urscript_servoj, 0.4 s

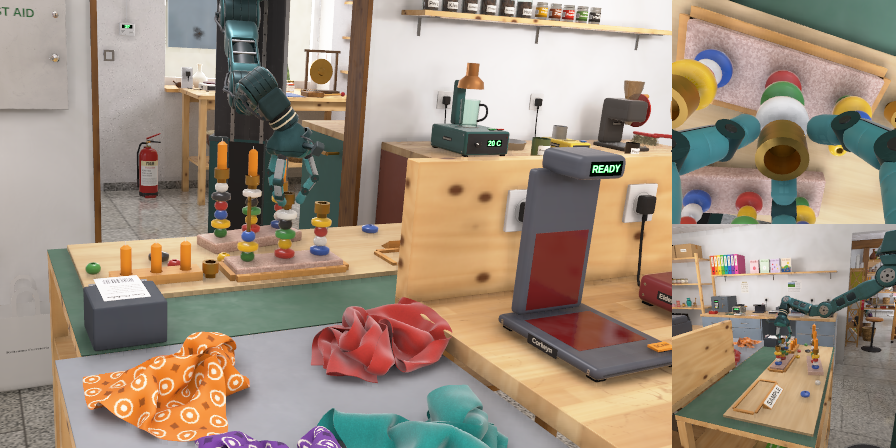R joints -17 54 51 41 -102 99, 592 227 175, 0 -1 -100, 31 -95 1, 38, tips 0 -27 152, 23 13 152, -24 14 153. Torso joints 775. Base. Camera 2102 447 525, -96 -7 -26, -9 99 6
servoj([-0.2943, 0.9384, 0.8837, 0.7085, -1.7779, 1.7207])
rq_move(190)
set_thumb([0.000, -0.027, 0.152])
set_index([0.023, 0.013, 0.152])
set_middle([-0.024, 0.014, 0.153])
set_torso([0.775])
set_base([0.000, 0.000, 0.0000])

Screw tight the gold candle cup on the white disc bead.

servoj([-0.3008, 1.1017, 0.5295, 0.6691, -1.8661, 1.3024])
rq_move(227)
set_thumb([0.000, -0.025, 0.152])
set_index([0.016, 0.009, 0.153])
set_middle([-0.021, 0.012, 0.152])
set_base([0.000, 0.000, 0.0005])
